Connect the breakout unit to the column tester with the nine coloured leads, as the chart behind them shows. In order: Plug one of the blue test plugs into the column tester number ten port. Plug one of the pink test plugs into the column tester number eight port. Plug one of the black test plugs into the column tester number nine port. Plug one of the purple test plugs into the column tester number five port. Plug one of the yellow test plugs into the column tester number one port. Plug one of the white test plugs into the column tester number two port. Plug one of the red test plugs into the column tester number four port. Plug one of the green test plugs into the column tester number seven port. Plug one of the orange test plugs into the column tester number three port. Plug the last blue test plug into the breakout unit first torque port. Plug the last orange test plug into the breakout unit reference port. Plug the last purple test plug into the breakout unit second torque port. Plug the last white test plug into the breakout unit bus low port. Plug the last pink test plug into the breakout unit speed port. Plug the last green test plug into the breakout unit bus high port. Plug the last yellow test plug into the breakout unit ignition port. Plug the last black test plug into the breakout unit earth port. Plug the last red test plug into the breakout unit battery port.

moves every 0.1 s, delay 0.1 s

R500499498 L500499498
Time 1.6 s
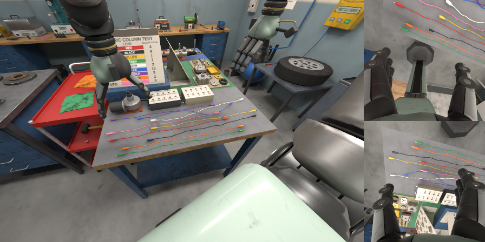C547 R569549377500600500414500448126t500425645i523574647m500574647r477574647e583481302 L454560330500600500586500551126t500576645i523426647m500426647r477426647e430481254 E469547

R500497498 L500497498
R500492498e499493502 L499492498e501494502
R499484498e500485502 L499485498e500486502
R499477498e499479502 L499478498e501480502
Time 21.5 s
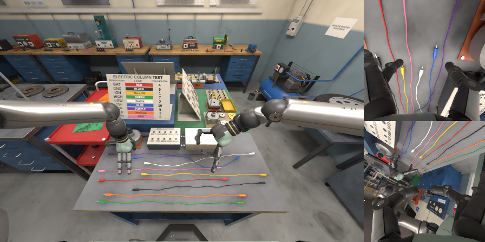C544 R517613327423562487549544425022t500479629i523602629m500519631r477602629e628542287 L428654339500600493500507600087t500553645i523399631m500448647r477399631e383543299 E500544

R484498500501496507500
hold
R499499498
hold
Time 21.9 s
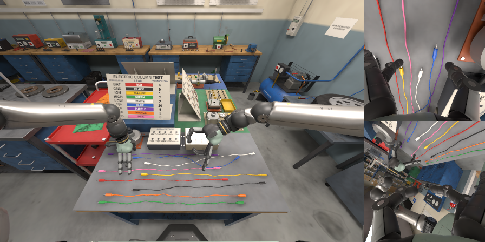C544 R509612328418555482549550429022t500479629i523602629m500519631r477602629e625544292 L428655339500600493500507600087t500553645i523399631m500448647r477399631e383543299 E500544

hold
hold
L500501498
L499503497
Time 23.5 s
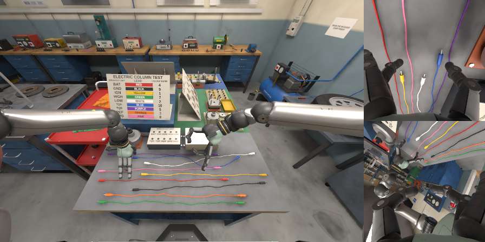C544 R509612328418555483549551429022t500479629i523602629m500519631r477602629e625544292 L427662337500600493501507600087t500553645i523399631m500448647r477399631e382549299 E500544

L500505499
L500505499
L500505499
L500505499
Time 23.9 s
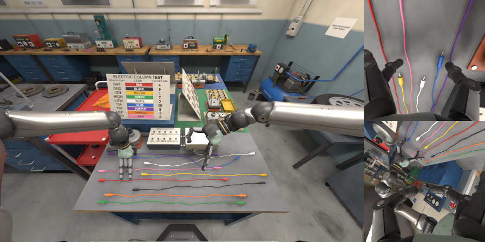C544 R509612328418555483549551429022t500479629i523602629m500519631r477602629e625544292 L427664337500600493501507600087t500553645i523399631m500448647r477399631e382550299 E500544

L500505499
L500505499
L500505499
L500499499t500501500
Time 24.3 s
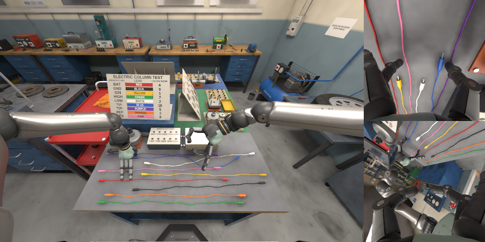C544 R509612328418555483549551429022t500479629i523602629m500519631r477602629e625544292 L427666337500600494500506600087t500553645i523399631m500448647r477399631e383552300 E500544

hold
hold
hold
hold
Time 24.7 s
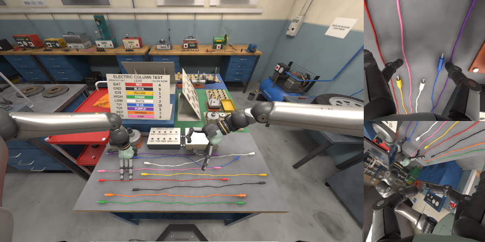C544 R509612328418555483549551429022t500479629i523602629m500519631r477602629e625544292 L427666337500600494500506600087t500553645i523399631m500448647r477399631e383552300 E500544

hold
L501499496t500498500i500498498m500502500r500498498
L501499494t500494500m500506500
L500499493t500491498m500509498
L500499493t500489494m500511493
L500499495t500492494m500511489
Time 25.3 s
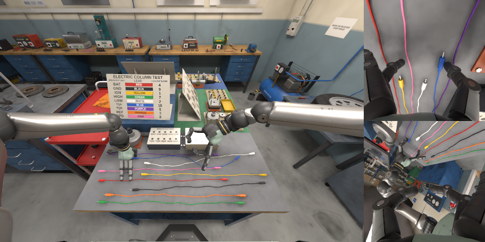C544 R509612328418555483549551429022t500479629i523602629m500519631r477602629e625544292 L427666336500600493501507600078t500549644i523400631m500454646r477400631e382552299 E500544

L500498497t500494494m500510487
L500496499t500493491m500510491
L500495499t500491490m500510495
L500494499t500491492m500510498
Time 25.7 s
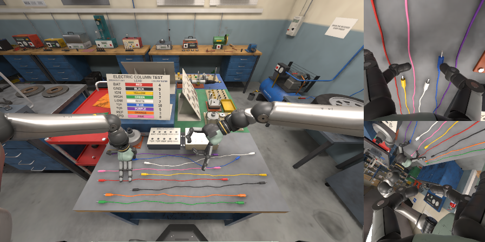C544 R509612328418555483549551429022t500479629i523602629m500519631r477602629e625544292 L427665335500600493501507600053t500539637i523400632m500468632r477400632e381552298 E500544

L500493499t500493495m500510499
L499493500t500495499m500505500
L499494502499499500500t500496500m500505500
L499496503t500496501m500504500
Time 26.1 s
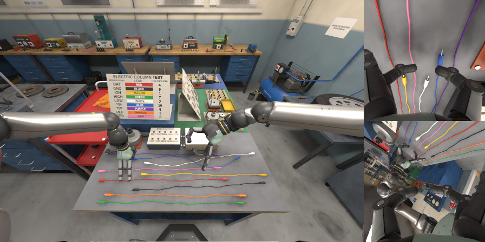C544 R509612328418555483549551429022t500479629i523602629m500519631r477602629e625544292 L427663335500600493501507600032t500529628i523400632m500479631r477400632e381550298 E500544

L499498504t500493501
L498499505499500500500t500495501
L498500505t500495500
L498501506499500500500t500496500
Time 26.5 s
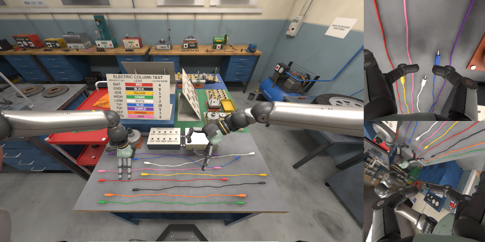C544 R509612328418555483549551429022t500479629i523602629m500519631r477602629e625544292 L426662337500600492500508600023t500523629i523400632m500483631r477400632e382550299 E500544

L498501505t500500499m500502499
L498501505499500500500t500497498i500500499m500507497r500500499
L498501504t500498500i500497498m500499500r500497498
L498501504t500497499i500498498m500503499r500498498
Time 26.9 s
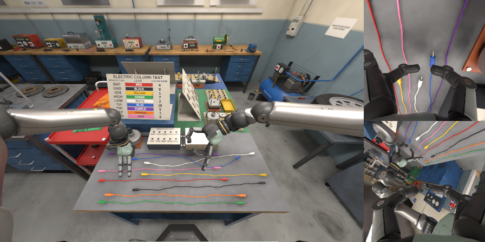C544 R509612328418555483549551429022t500479629i523602629m500519631r477602629e625544292 L425663340500600490500510600018t500521628i523401632m500485630r477401632e383550300 E500544

L499501503499500500500t500499501i500496496m500496502r500496496
L499500502i500496496r500496496
Li500496496m500497501r500496496
L499499500i500496496r500496496
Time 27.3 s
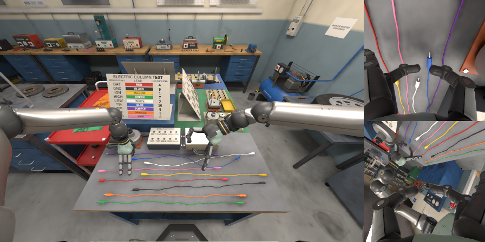C544 R509612328418555483549551429022t500479629i523602629m500519631r477602629e625544292 L424663341500599489500511599017t500519629i523401633m500484630r477401633e385551301 E500544

hold
hold
hold
L500503501500498500500i500496496r500496496
L500508502501496500500
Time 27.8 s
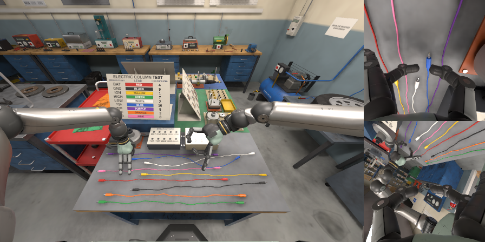C544 R509612328418555483549551429022t500479629i523602629m500519631r477602629e625544292 L424664342500599489499511599018t500519629i523402633m500483630r477402633e385551301 E500544

L500512503501496501500
L499514502501497501500
L500512501500498500500i500496496r500496496
L500509499
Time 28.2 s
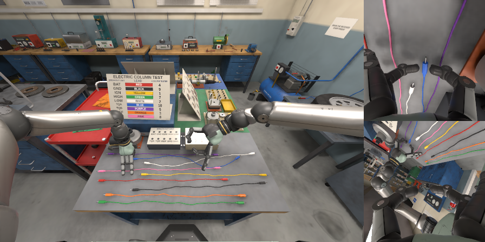C544 R509612328418555483549551429022t500479629i523602629m500519631r477602629e625544292 L424668343500599490494510599018t500519629i523402633m500483630r477402633e386554303 E500544

L500505499
hold
Li500496496r500496496
hold
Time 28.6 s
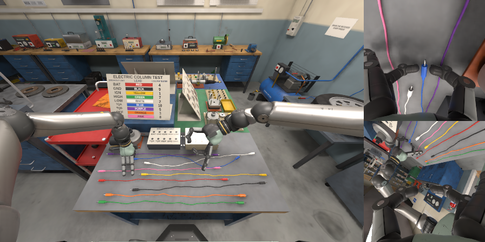C544 R509612328418555483549551429022t500479629i523602629m500519631r477602629e625544292 L424671343500599490493510599018t500519629i523402633m500483631r477402633e387556303 E500544

hold
L500501499
L500503499i500496496r500496496
L500505498
L500499498
hold
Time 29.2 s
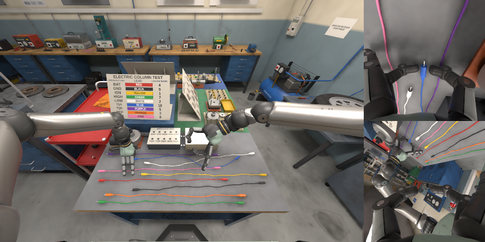C544 R509612328418555483549551429022t500479629i523602629m500519631r477602629e625544292 L424672344500600490493510599017t500517628i523403634m500483631r477403634e387556303 E500544

L500499499t500501501i500496496r500496496
Lt500501501
hold
hold
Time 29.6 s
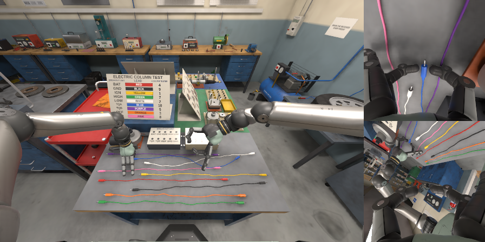C544 R509612328418555483549551429022t500479629i523602629m500519631r477602629e625544292 L424671343500599490493510599018t500518629i523403634m500483630r477403634e387556303 E500544

L500500499t500497500i500494495m500503500r500494495
Lt500495500m500505500
L500500499500501500500
L500500498t500496500i500498498m500505500r500498498
Lt500497500m500505500
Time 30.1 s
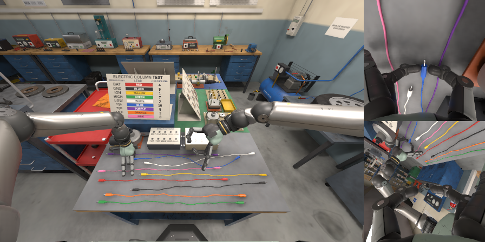C544 R509612328418555483549551429022t500479629i523602629m500519631r477602629e625544292 L424671343500599490494510599011t500515629i523398630m500487631r477398630e387556303 E500544

Lt500501500m500501500
Lt500494496i500502502m500511493r500502502
L500499499t500487491i500506505m500521485r500506505
L500493499500500499500t500482488m500527479
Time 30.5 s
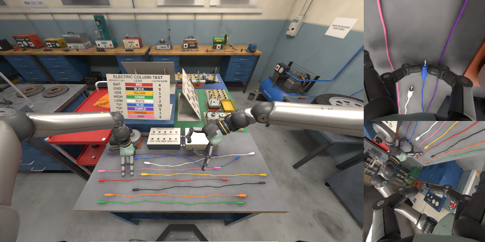C544 R509612328418555483549551429022t500479629i523602629m500519631r477602629e625544292 L424671343500599490494510599007t500514629i523398630m500489630r477398630e387556303 E500544

L500484499499501498500i500506505m500525481r500506505
L501470499497501497500i500506505m500526480r500506505
L503458499496502495500i500507505r500507505
L514454498494504492500
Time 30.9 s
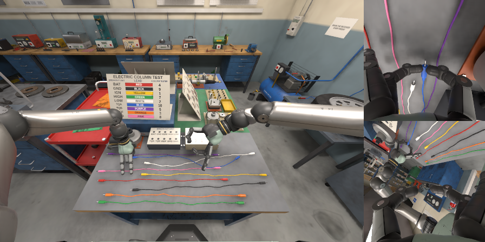C544 R509612328418555483549551429022t500479629i523602629m500519631r477602629e625544291 L424665343503599488495513599004t500512628i523405636m500490630r477405636e385553302 E500544

L526458495491505489500
L538470494489505488500i500505503r500505503
L546480493488506487500e522499518
L551485492488506486500i500505503r500505503e525500520
